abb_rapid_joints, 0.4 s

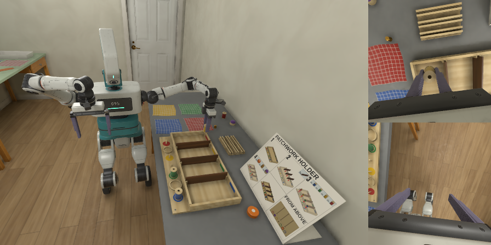R joints 135 22 -106 84 -50 98 -121, 430 -95 225, 0 0 -100, 0 -100 0, 128. L joints 23 106 -14 93 105 -100 86, 329 564 106, -1 1 -100, 100 -7 -1, 35. Torso joints 215. Base. Camera 1277 83 803, -80 27 -53, 28 96 7
T_ROB_R: MoveAbsJ [134.6,22.0,-105.5,83.7,-49.8,97.8,-121.3], vmax, fine, tool0;
T_ROB_R: g_MoveTo 128.0;
T_ROB_L: MoveAbsJ [23.5,106.1,-13.6,93.3,105.0,-99.8,85.6], vmax, fine, tool0;
T_ROB_L: g_MoveTo 34.8;
Set_torso [214.9];
Set_base [0.0,0.0,0.0];

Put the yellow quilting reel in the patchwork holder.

T_ROB_R: MoveAbsJ [134.6,22.1,-105.5,83.7,-49.8,97.7,-121.3], vmax, fine, tool0;
T_ROB_L: MoveAbsJ [1.5,110.7,5.9,100.4,111.7,-93.3,98.0], vmax, fine, tool0;
T_ROB_L: g_MoveTo 0.0;
Set_base [0.1,0.0,0.0];
